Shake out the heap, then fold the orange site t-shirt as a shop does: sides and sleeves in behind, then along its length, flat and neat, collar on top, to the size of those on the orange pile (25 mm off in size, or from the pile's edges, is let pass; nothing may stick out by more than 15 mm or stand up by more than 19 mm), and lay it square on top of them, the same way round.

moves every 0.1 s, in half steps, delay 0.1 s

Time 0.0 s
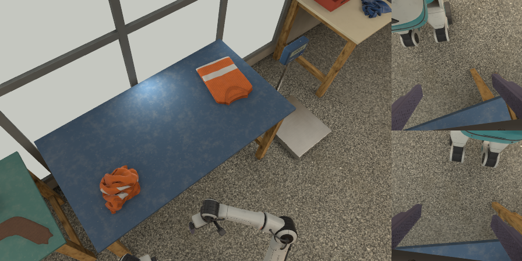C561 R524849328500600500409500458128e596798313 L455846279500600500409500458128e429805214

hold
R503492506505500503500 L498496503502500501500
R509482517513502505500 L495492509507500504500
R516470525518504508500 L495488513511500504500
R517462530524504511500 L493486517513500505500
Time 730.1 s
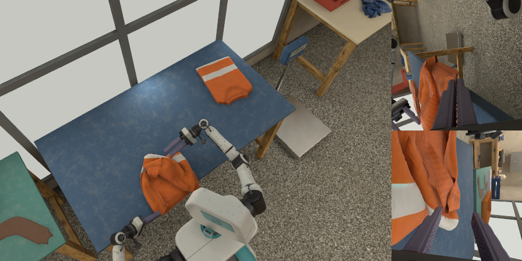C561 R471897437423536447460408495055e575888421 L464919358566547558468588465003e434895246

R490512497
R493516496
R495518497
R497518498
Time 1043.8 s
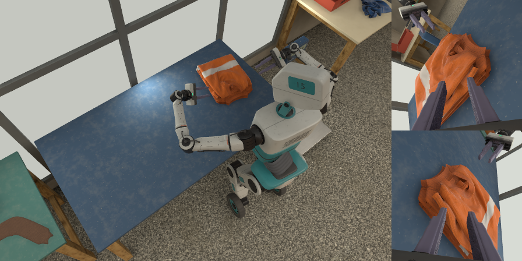C561 R615890591418548469443437553038e721869558 L532890546571548552513563424038e502866438

R497482510479520484500 L495482509475480491500
R495484509479520484500 L496484511475480491500
R495484509481518485500 L496484511477482492500
R494484510481518485500 L496482511477482492500
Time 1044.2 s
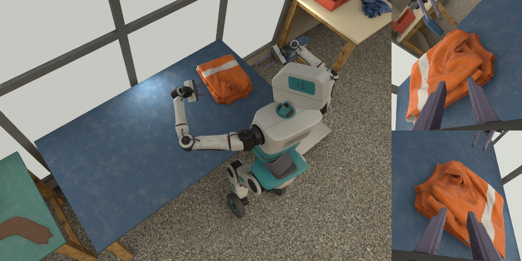C561 R615886593420554473445454570038e720866560 L531887548566554552528547416038e501863441

R492484509481518485500 L497484510477482492500
R492484509481518485500 L497484510477482492500
R492484509481518485500 L496486511477482492500
R492486509483516486500e488478509 L498486512479484493500
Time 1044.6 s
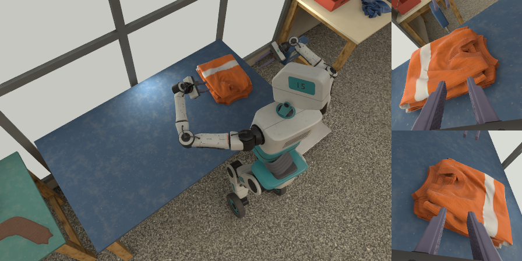C561 R613883595423559475451471582038e717862562 L530883550563559551542529414038e501860444

R490488506484516488500 L498486512481484494500e499478518
R490488506484516488500 L499488511481486494500
R490488506486514488500 L499488511482486495500
R490490506488512489500 L499490511485486494500
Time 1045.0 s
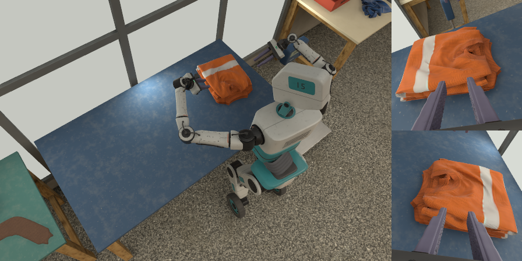C561 R611880597426563476460487591038e713858564 L530880553560563549553513416038e501856449

R491490504487512490500 L501490510485488494500
R493492505489510491500 L500494509487490495500
R494494503491508492500 L500494509489492496500
R495494502495506497500 L500496504
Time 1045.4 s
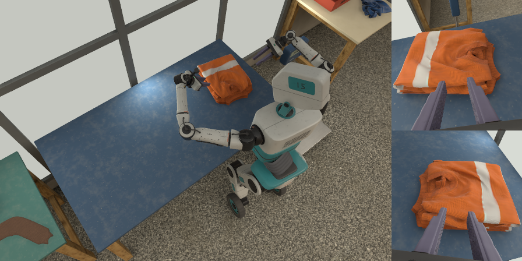C561 R609878598429567476467498594038e710856566 L530878555559566547561502421038e501854452

R499498502498502499500 L501498503498498499500
hold
L500500500
hold
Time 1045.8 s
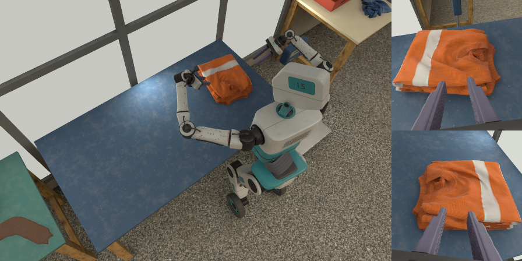C561 R609878598430567476468500595038e709856566 L530878555559567546562500421038e501853453

hold
R501502498
hold
L500498500
hold
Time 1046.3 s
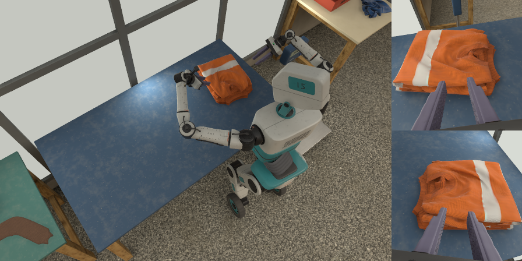C561 R609878598430567476468500595038e710856566 L530878555559566546562500421038e501853453

hold
hold
R501504494505496503500 L505502496505504503500
R502506488509492505500 L509504491510508506500
R503506483512490507500 L511506488512510507500
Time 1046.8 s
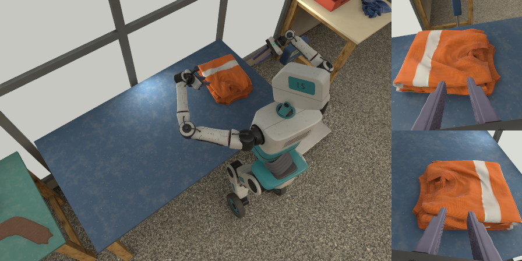C561 R609879597429567476466497594038e711857566 L531878555559566547560503420038e501854451

R504508481514490508500 L514506487512510507500
R505510480514488508500 L517508486514512508500
R506510478516486509500 L518508485516514509500
R504510477517486510500 L518510485517514510500
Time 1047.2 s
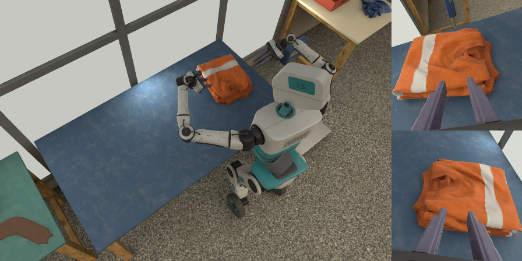C561 R610880593427565477459485590038e716859563 L534879552559565549553515416038e500856446

R504510477517484510500 L516510484517514510500
R504512477519484511500 L519510483519516511500
R502512476519484511503 L519510486519518511503
R504510477521482512500 L518512485521518512500
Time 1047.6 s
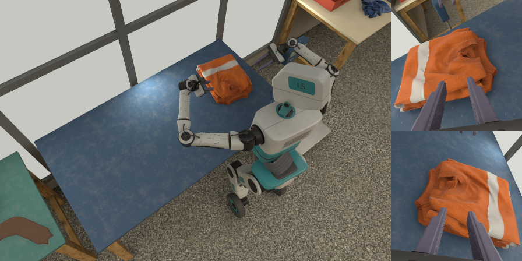C561 R611883588425562478451469581038e721861560 L538882548559562551541531414038e500858441

R502512476521482512500 L518514485521518512500
R501512478521482512500 L517514486521518512500
R500510479521482512500 L518514489521518512500
R499512481523482513500 L517516491523518513500
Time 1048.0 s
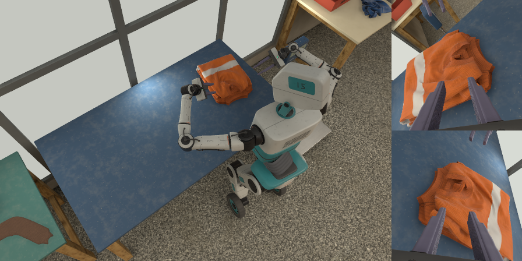C561 R611885583422559478444452567041e725864557 L542885545561559553526548416041e500860436

R498512483523480513500 L515516490523518513500
R497512485521482512500 L513516493522516510500
R495512488520484509500 L513516498522514510500
R494512490518488508500 L513516498520512509500
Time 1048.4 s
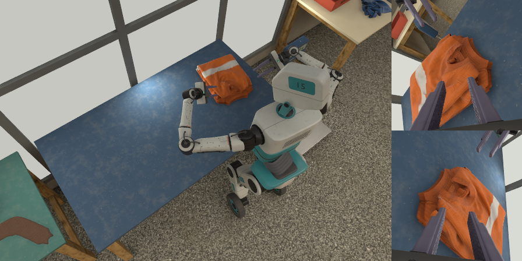C561 R611888579420556477441437550041e727866556 L545888544563555555510564424041e501863432

R495512488517490507500 L511516497519510506500
R494512490518490505500 L511518497520508505500
R493512492516490504503 L511518497520508505503
R493510492515490506500 L510518499518508505500
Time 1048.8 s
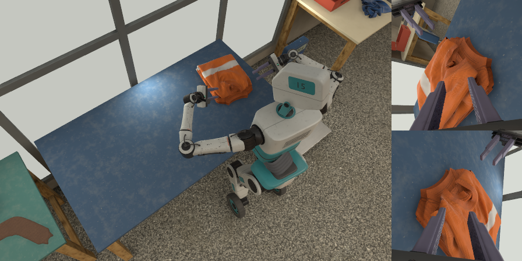C561 R609891577420555478441428535041e727867555 L547892543564550559501576435041e502865428

R493510492515490506500 L509518500518508505500
R493510492516490504500 L509518500518508505500
R493508492515492506500 L507518499518506505500
R493508492513492505500 L507516499518506505500e502504492
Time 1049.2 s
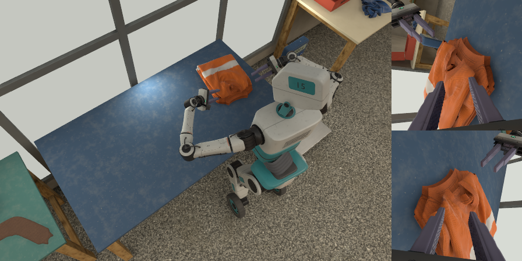C561 R608893575419554478442422522044e728869554 L549896543566544561494584446044e503868426

R492508493511492504500 L507516499516506504500
R491508495511492504500 L506516501514506503500
R491508495511492504500 L506516501514506503500
R493506496511494504500e500498500 L504514500513506505500
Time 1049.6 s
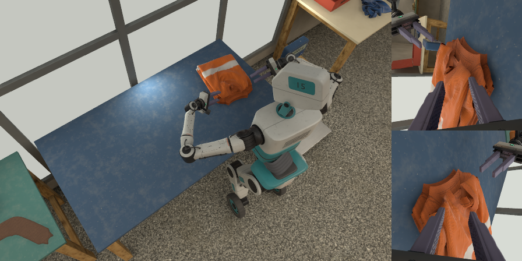C561 R606895574418554478443418511044e727870554 L551899543567538563489590457044e503870425

R493506496511494504500 L504514500511506504500
R496504495510494503500 L504512500511504504500
R495504497508496502500 L504512500510504503500
R497502498503498502500
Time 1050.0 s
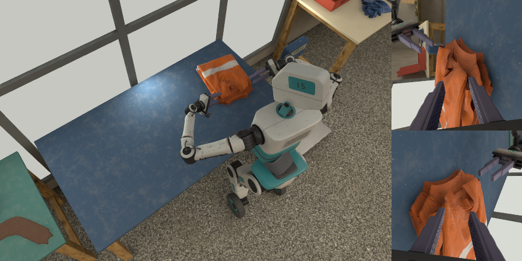C561 R605896573418553479445416502044e727870554 L552902543569535564485593466044e504873425

L500502500
hold
hold
R500500500503498495500 L500496500497502505500
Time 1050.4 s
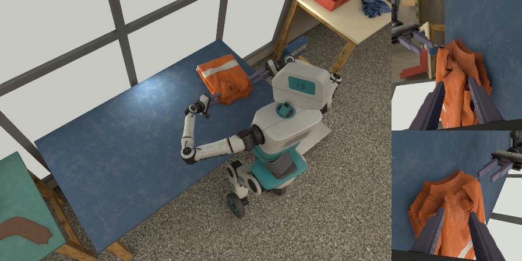C561 R604896573418553479446416501044e727871554 L552903543569534564484593467044e504873425

R498498499506494490500 L500492500494506510500
R497498498508494486500 L501490498490506513500
R497498496506494485500 L503490499488506516500
R497498496507492483500 L503488499489508519500
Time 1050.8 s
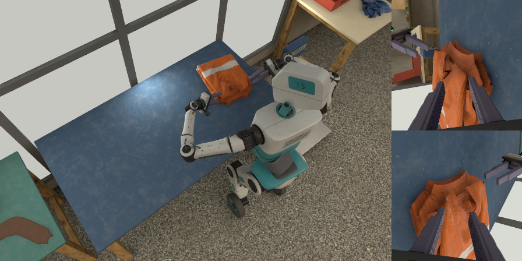C561 R604896572424561478438422495044e723869557 L552901543568545558474589462044e503870429

R497500498508490482500 L502488501489508519500
R497502496511490481500 L502490501487508520500
R496500495511490481500 L503490502486510522500
R496500495510490478500 L503492502485510523500
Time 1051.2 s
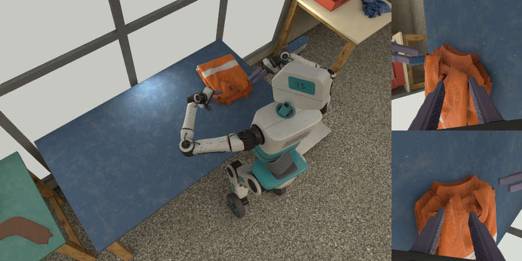C561 R603895571435573478429432484044e715866562 L553898543563560549458579456044e502867436

R496502495511490476500 L503496502484510525500
R494504494511492476500 L503500502484510525500
R493504496511494476500 L503504502484508525500
R493506496511496476500 L503506502483504527500
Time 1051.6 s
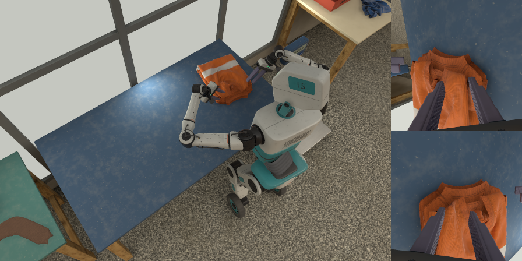C561 R602896570451585480419448474044e704862567 L553898544553577536441564451044e502863448

R493506496511498476497 L504506505482502529497
R493506496511500476500 L506506506483502527500
R493508496509500475500 L506506506483502527500
R491508495509500475497 L508506507483500527500
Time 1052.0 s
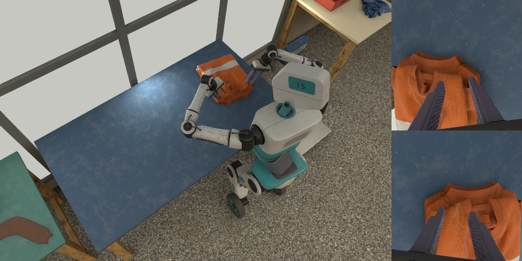C561 R600898569468594487411466470041e693858570 L555900545536590524429543445044e504858461

R490508497511500476500 L507506508484500525500
R492508498510500478500 L507506508485502523500
R493508496509500480500 L508506507486502522500
R493510496508500482500 L509506508487502520500
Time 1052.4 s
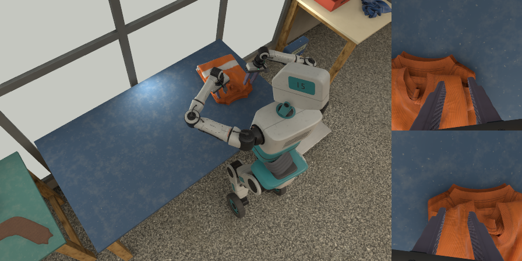C561 R598900569485599494406484469041e681853571 L556901546518598512422522441041e509853474

R491508495507500483500 L508506507488500521500
R493508496506500485500 L508506507490500517500
R495506497506500490500 L506506506490502513500
R497504498504500493500
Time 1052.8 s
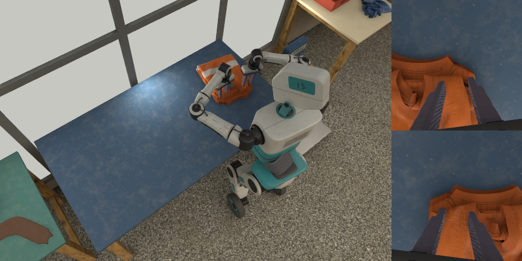C561 R597901568496600499405496468041e673851570 L558902548505600504420506441041e515850483

L502500501499500502500
hold
hold
hold
hold
